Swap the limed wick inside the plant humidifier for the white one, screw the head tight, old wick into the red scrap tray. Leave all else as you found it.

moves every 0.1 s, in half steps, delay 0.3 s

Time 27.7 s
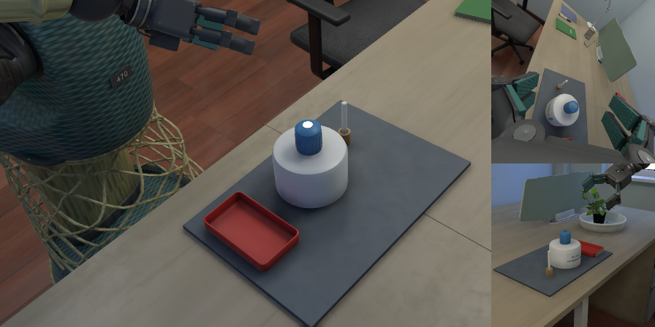C545 R484621441578558525552462424112e336554373

hold
R504502499504504501500e505504495
R507506497509512504500e514512487
R517512493518524509500e530522474
R526518489529538513500e543516480
R532522486537548515500e548496497
R534524487541554515500e552484508
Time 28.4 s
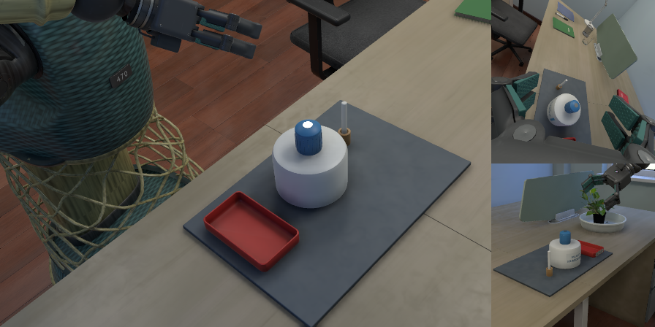C545 R485622441578559522548467419112e338555372

R534524487543556514494
R536526485548564517500
R536526485553570523490
R531522490554572527500
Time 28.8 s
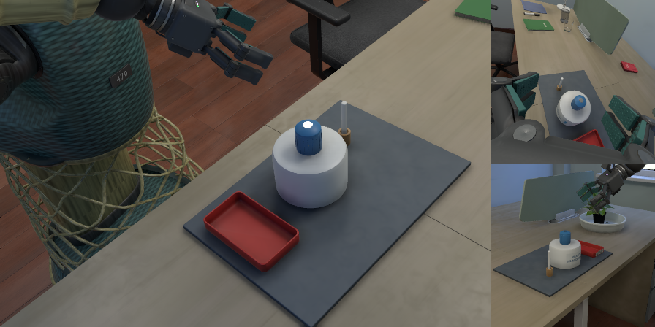C545 R492627437577563511516498401112e348556370

R525518491552572529495
R519516490551574531500
R515516493547574532495
R515514495545576532500
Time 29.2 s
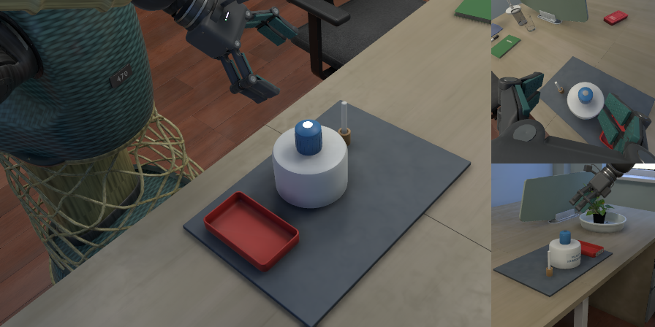C545 R499633434567574499461534414100e362551374

R515512495541578533495
R515512493535582534500
R515514493531584533497
R515512495526584532500
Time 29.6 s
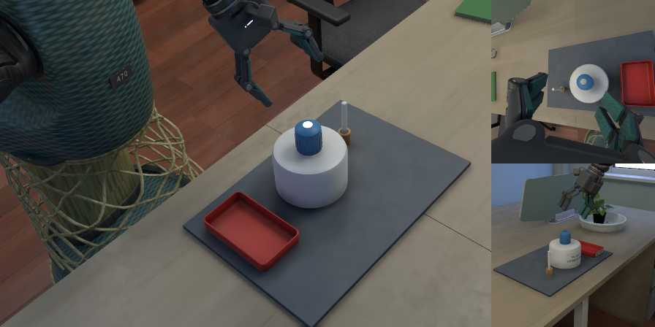C545 R502636432545589495415541466090e374546381

R515512495522582530500
R511510496515574528500
R509508496511560524500
R507504497505542517500
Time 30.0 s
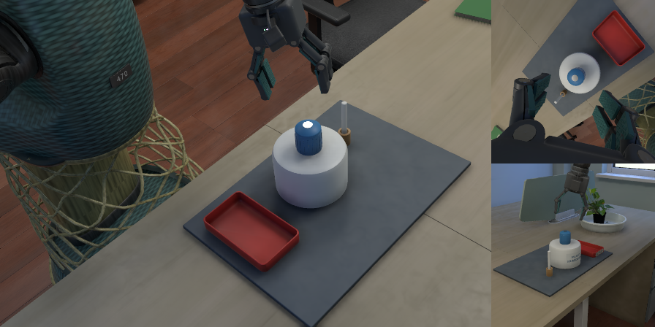C545 R506639431518598497407518533085e388541390

R506504497502526510500
R502502500501512504500
R500500500
R500500500500500500500
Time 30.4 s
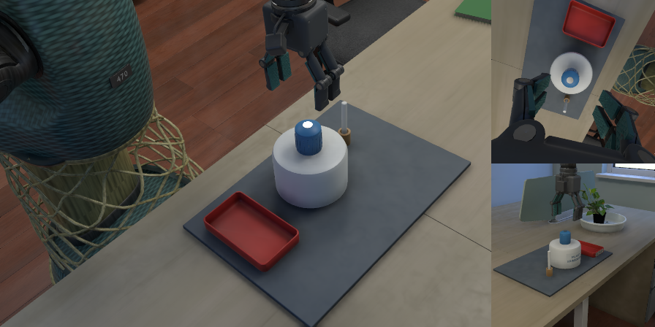C545 R508641430501600500427501568085e398539398

hold
hold
hold
hold
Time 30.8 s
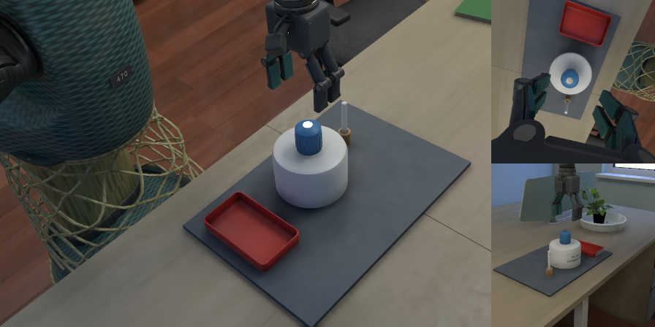C545 R508641430500600500430500571085e399539399

R500512498500504500485
R501526494500508500475
R502546489500512500500
R504562489500516500486
R502570491500516500500
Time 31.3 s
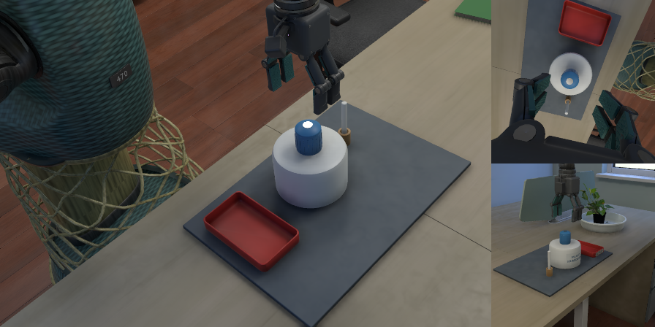C545 R508643429500600500431500572079e400539399

R501566494500514500500e526516497
R499554496500510500500e524516496
R500544500
R500526502
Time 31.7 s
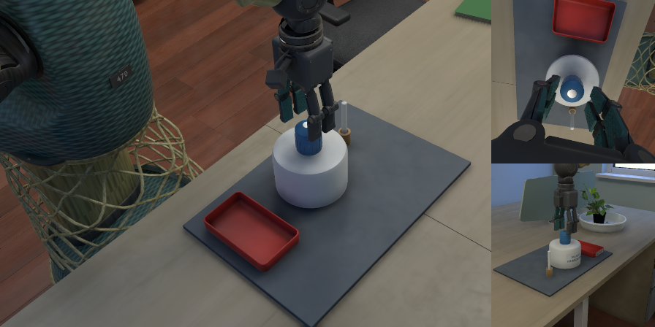C545 R508656427500600500439500579056e405541399

R500514500
R500506500500502500500
R500502500
hold
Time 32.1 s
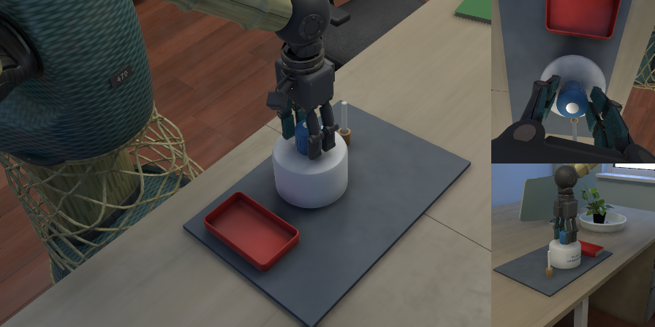C545 R508664427500600500442500581056e409544399

R500498500500500500475
hold
hold
hold
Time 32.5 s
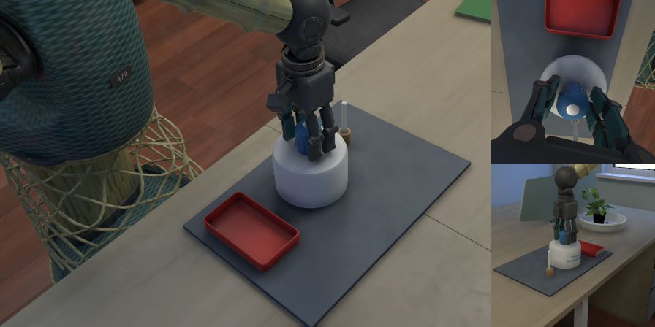C545 R508665427500600500443500582056e409544399

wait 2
R500506502
R500510500500498500500
R500512500500486500500
R500512500500470500500
R500512500500448500500
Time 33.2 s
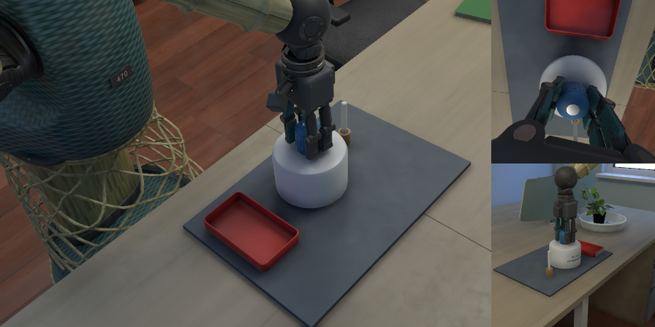C545 R508665427500600500443500582042e409544399

R500512500498426500500
R498512500500410500500
R498512500500400500500
R498510500500398500500
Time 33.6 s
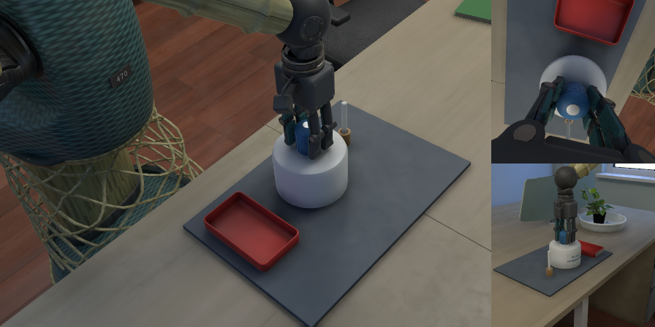C545 R508665427500600500427500568041e409547395

R498510500500396500500
R498510500500396500500
R498510500500396502500
R498510500500396502500
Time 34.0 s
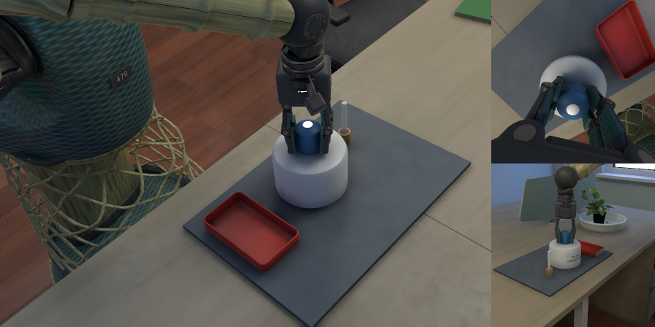C545 R508665427500600500400500503041e408557383

R498508500500396502500
R498508500500396502500
R498508500500396502500
R498508500500396502500
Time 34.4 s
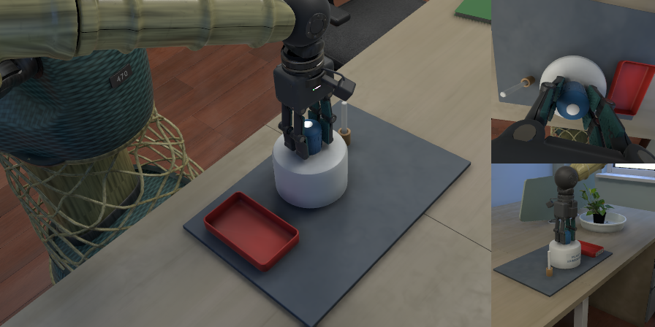C545 R508665427501600500427500432041e407567374

R498508500498396500500
R498508500498396500500
R498506500498396500500
R498506500498396500500
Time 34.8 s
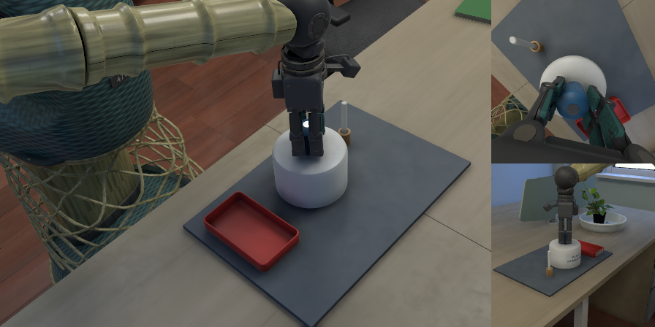C545 R508664427500600500487500401041e408577367

R498506500498396500500
R498506500498394500500e505542481
R498506500498394500500
R498504500500396500500
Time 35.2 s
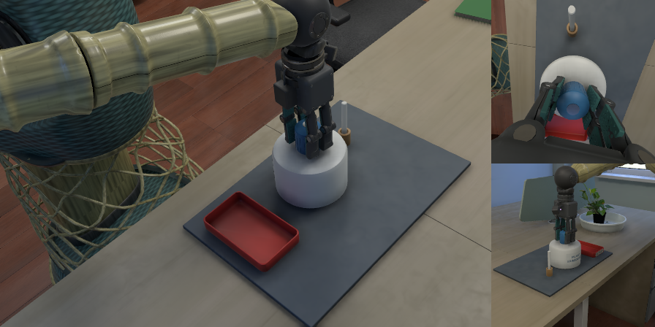C545 R508664427500600500567500426041e408584363

R498504500500396500500
R498504500500396500500
R498504500500396500500
R498504500500398500500
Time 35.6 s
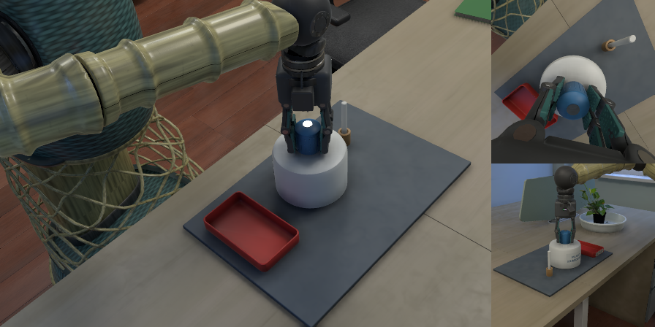C545 R508664427500600500600500496041e409592360

R498502500500396500500
R498502500500396500500e504534489
R498502500500402500500
R498502500500422500500
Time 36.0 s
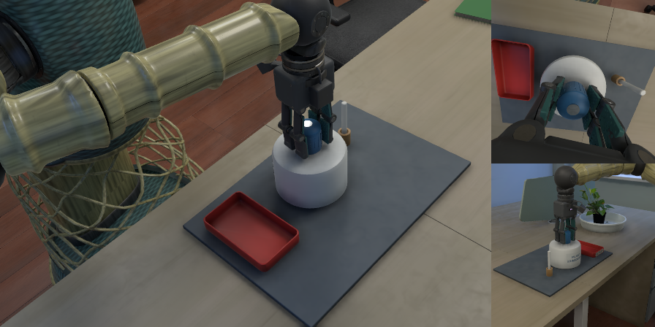C545 R508664427500600500574500567041e410598358

R498502500500450500511
R498502500500476500500
R498502500500492500500
hold
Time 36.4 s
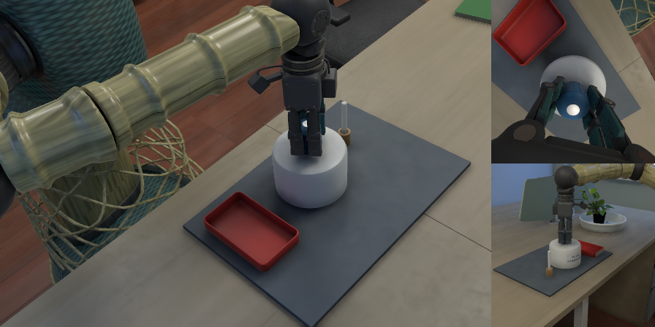C545 R508664427500600500514500599041e411604356

hold
hold
R500500500500542500500
R500500500500586500500
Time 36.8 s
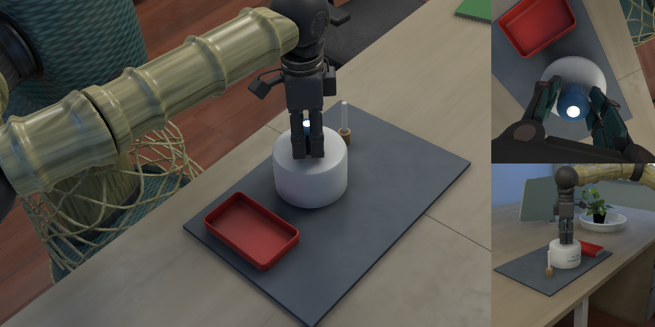C545 R508664427500600500503500600052e411604356

R500498502500600500500e497478507
R500500502500602500500
R500500500500600500500
R500498500500602500500
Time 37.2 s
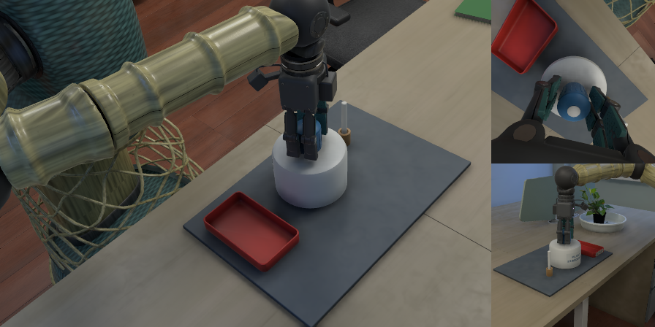C545 R508664427500600500543500590052e411602356

R500498502500600500500
R500500500500600500500e498476509
R500500500502604500500
R500500500502606500500
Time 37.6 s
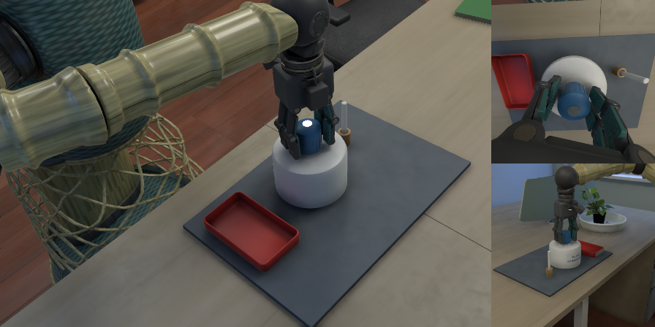C545 R508664427500600500594500535052e410596358

R500500500500604500500
R500498502500606500500
R500498502500606500500
R500498500500606500500e497468517
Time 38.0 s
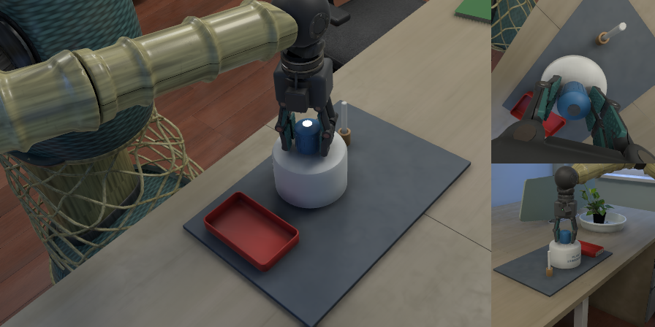C545 R508664427500600500595500467052e409590361

R500498500500606500500
R500500500500608500500
R500498502500606500500
R500498502500606500500
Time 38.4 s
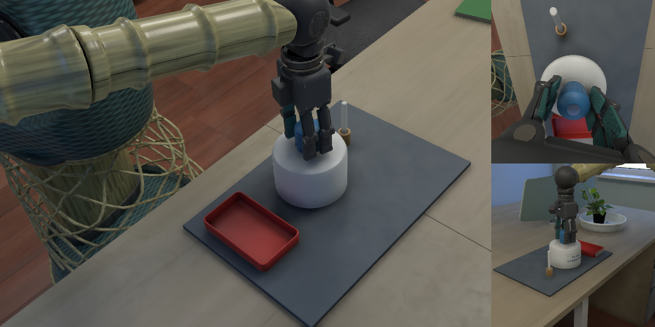C545 R508664427500600500533500406052e408582364

R500500500500608500500
R500500500500606500500
R500498502500606500500
R500498502500606500500e498456535
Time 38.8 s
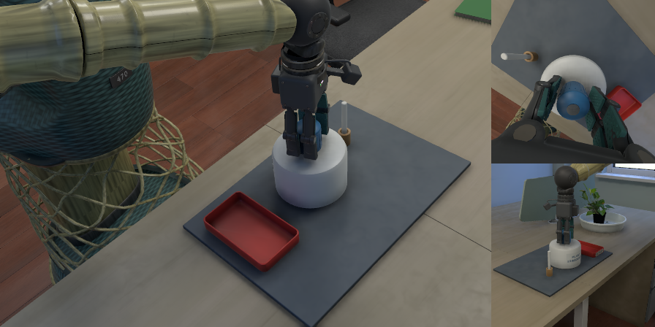C545 R508664427500600500454500411052e408572370

R500498500500606500500
R500500500500606500500
R500500502500606500500
R500498502500606500500
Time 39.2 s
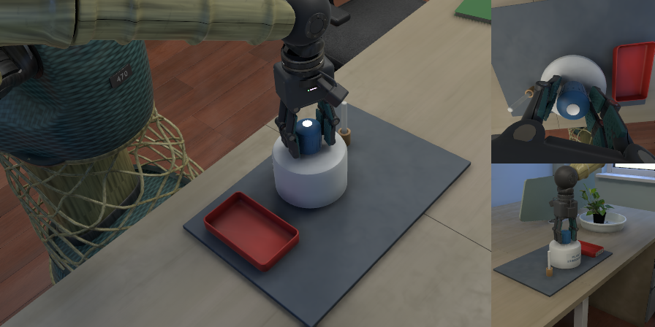C545 R508664427500600500404500472052e407562378

R500498500500578500500
R500498500500536500500
hold
R500500500500500500479
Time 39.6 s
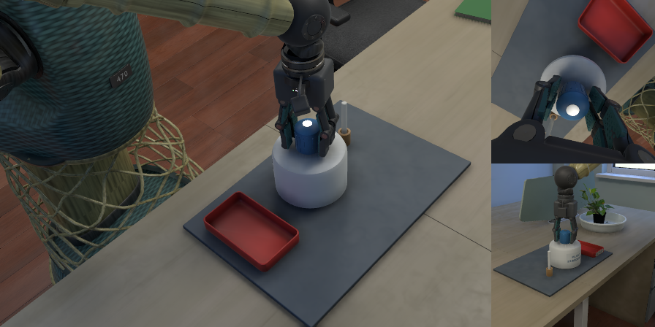C545 R508664427500600500412500548052e408551389

hold
R500500500
hold
hold
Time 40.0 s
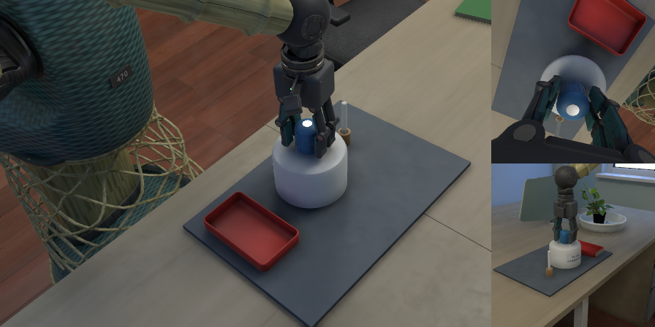C545 R508664427500600500417500555045e408549391

hold
R500500500500454500500
R500500500500410500500
R500500500500394500500
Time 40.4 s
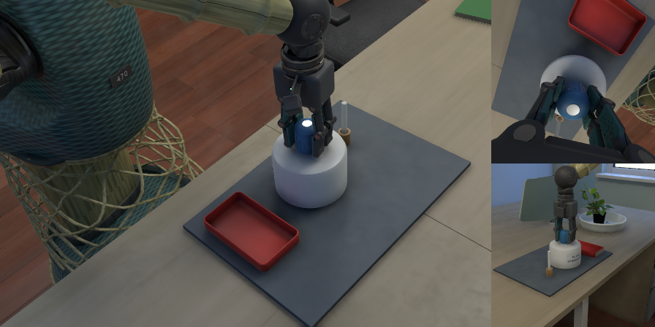C545 R508664427500600500417500555041e408549391

R500500500500396500500
R500500500500396500500
R500500500500394500500
R500500502500394500500
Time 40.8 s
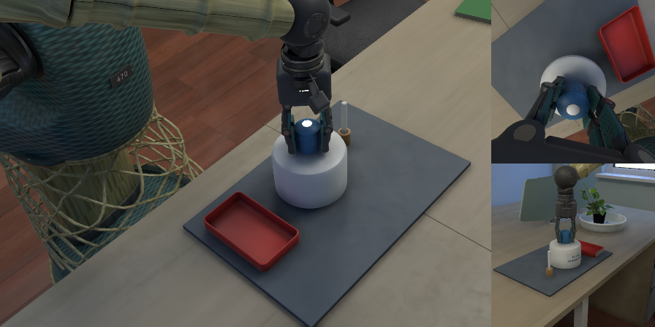C545 R508664427500600500400500494041e408557383

R500500502500394500500
R500500502500394500500
R500500502500394500500
R500500502500396500500
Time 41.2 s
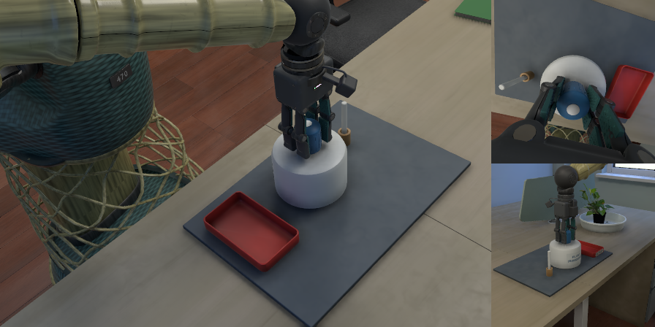C545 R508664427500600500434500425041e407567374

R500500502500394500500
R500500502500394500500
R500500502500394500500
R500500502500394500500
